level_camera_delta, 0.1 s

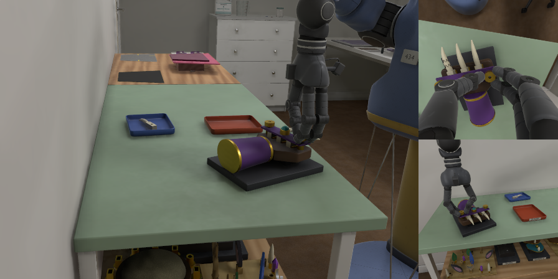R 218 304 899, 0 100 0, 26 0 -97, 13, tips 0 -19 176, 15 18 178, -15 17 178. Camera 1225, 1 34 94, 100 -3 0

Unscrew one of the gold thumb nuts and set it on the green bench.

R500499500500450500487t500508497i500492497m500493498
